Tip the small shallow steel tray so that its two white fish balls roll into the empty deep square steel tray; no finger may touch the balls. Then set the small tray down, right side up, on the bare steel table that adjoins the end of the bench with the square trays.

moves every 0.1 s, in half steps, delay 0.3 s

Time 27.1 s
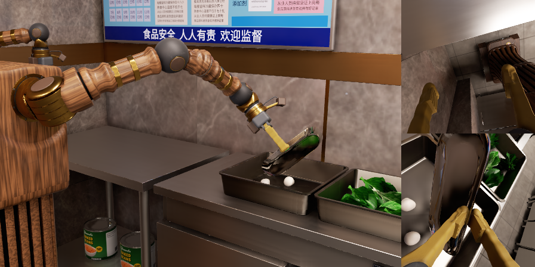C514 R566598580560574471481478404002e480524547 L350569678500600500580500440100e275528661

R429488544541484525500
R413496560541484525500
R400502571541484525500
R388508582539484524500e508516494
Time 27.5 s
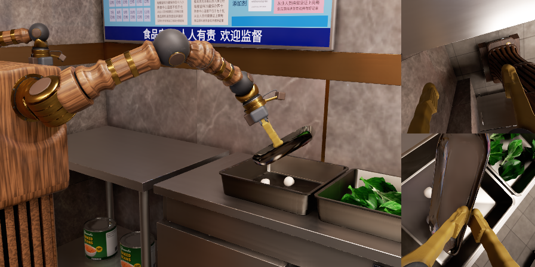C514 R560595584551586493491497400002e481519534 L350569678500600500580500440100e275528661

R383512586537486523500e507518504
R380516588536488521500e509520519
R380520590532488520500e507520531
R380522590528488517500
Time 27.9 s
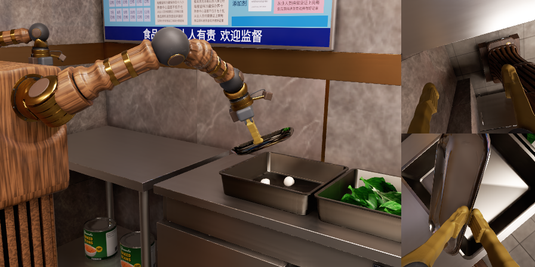C514 R545596595539591516499518402002e482518525 L350569678500600500580500440100e275528661

R379524592527490516500
R380526590525490516500
R382528590525490516500e501518573
R382530590523490513500e501524580
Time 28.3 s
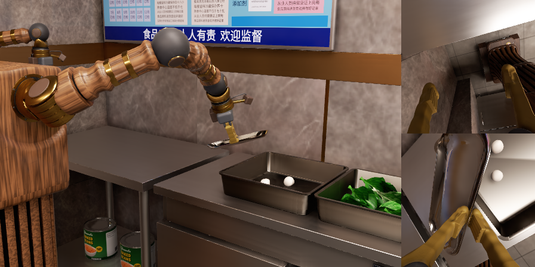C514 R527599610528590534503535406002e482518523 L350569678500600500580500440100e275528661

R382532590521492513500
R380536588521492513500
R378536589519492512500
R376540587519492512500e477524614
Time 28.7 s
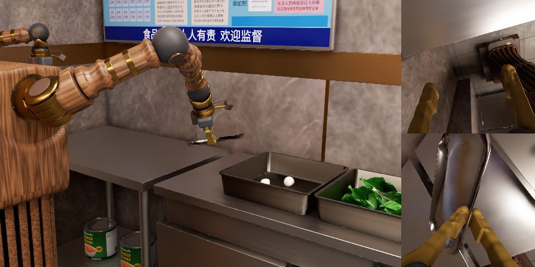C514 R508604625518587546504547412002e481517531 L350569678500600500580500440100e275528661

R377544585517492511500e472530617
R376548580516492511500e482552603
R378550581516492511500
R382552582516494509500
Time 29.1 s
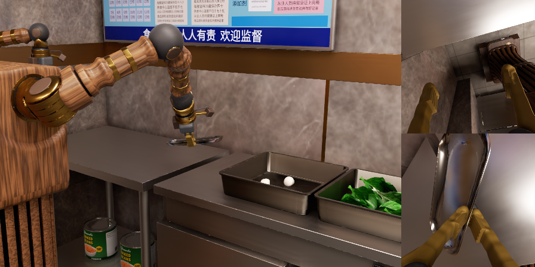C514 R490610639511582556504556417002e477515545 L350569678500600500580500440100e275528661

R387554579516496509500
R392554575514496508500
R400554571512496508500
R413550560511496505500e478600567
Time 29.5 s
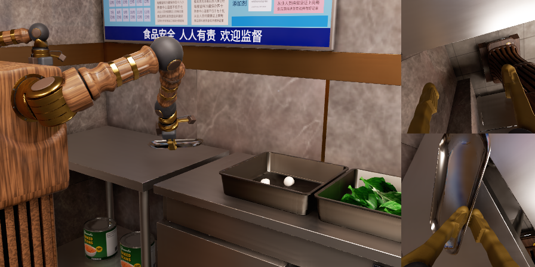C514 R473617653504578562504562422002e476524556 L350569678500600500580500440100e275528661

R427546549509498505500e477594558
R441542539
R452538528
R465540513487500500500e455522562 Le524496511
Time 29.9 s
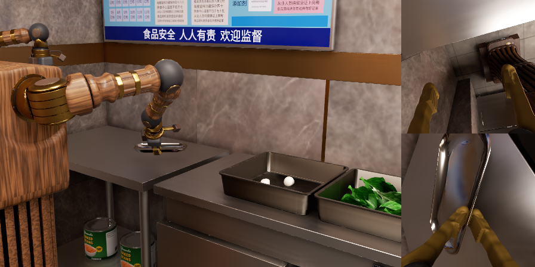C514 R458625665499574567503567426002e476540564 L350569678500600500580500440100e275528661

R479540500473500500500e441488572
R492532498463500497500e428470583
R497524497459500496500e430482575
R497516495459500496500e441506560
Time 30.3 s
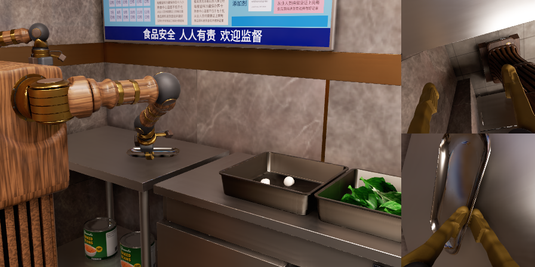C514 R451632670498575566502566425002e473549570 L350569678500600500580500440100e275528661

R492512491463500499500
R490508491473500500500
hold
hold
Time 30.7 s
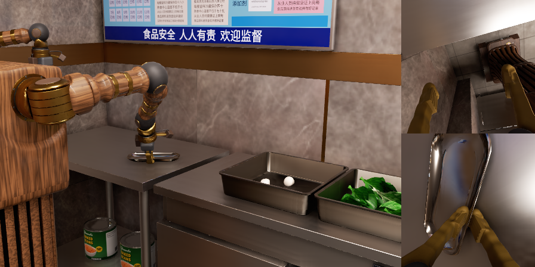C514 R451636671500587549503549413002e464543580 L350569678500600500580500440100e275528661

hold
hold
hold
R496494493500500500512
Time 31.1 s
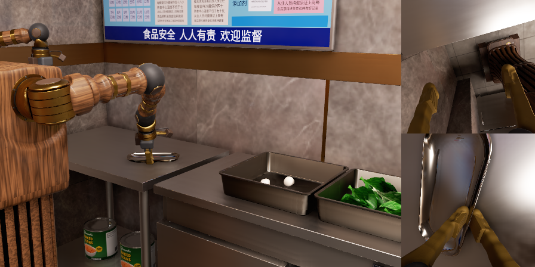C514 R451637671499591541503541409002e461544583 L350569678500600500580500440100e275528661

R496486493500500500516
R496472493
R496462486498500499537
R497436480500502500500
R497414474500502500540e518470476
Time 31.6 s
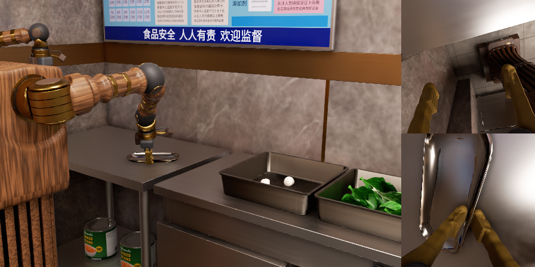C514 R451636671499591541503541409014e461543583 L350569678500600500580500440100e275528661

R498396464500500500540
R498388456500500500536
R499396454
R498412458
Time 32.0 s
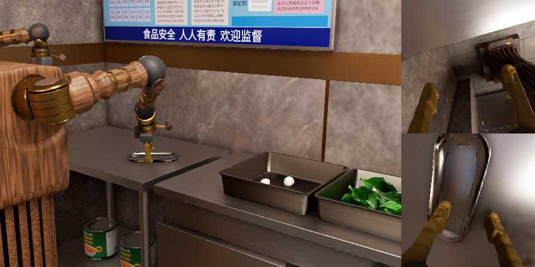C514 R451628669499591541503541409064e462537580 L350569678500600500580500440100e275528661

R497444468
hold
R497488491
hold
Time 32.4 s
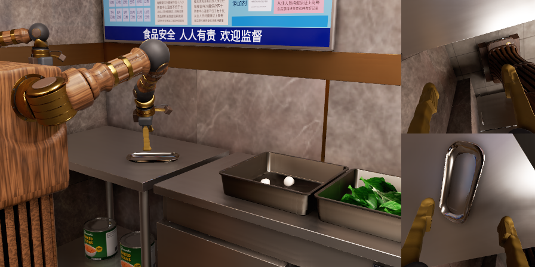C514 R451612663499591541503541409100e466525572 L350569678500600500580500440100e275528661

hold
hold
hold
hold
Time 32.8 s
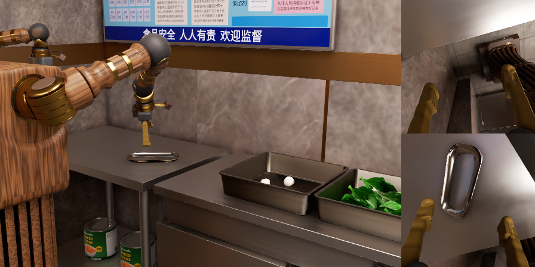C514 R451608661499591541503541409100e466522570 L350569678500600500580500440100e275528661

hold
hold
hold
hold
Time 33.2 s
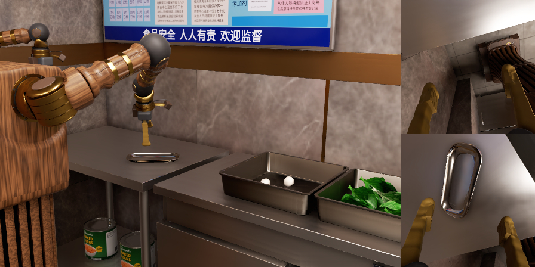C514 R451608661499591540503540409100e466522570 L350569678500600500580500440100e275528661

hold
hold
hold
hold
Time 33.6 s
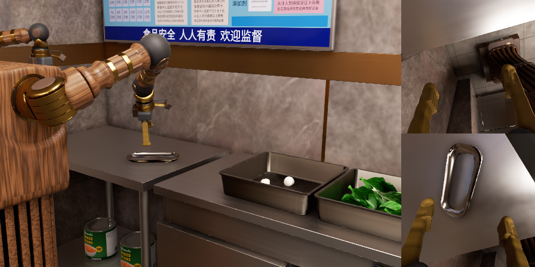C514 R451608661499591540503540409100e466522570 L350569678500600500580500440100e275528661

done
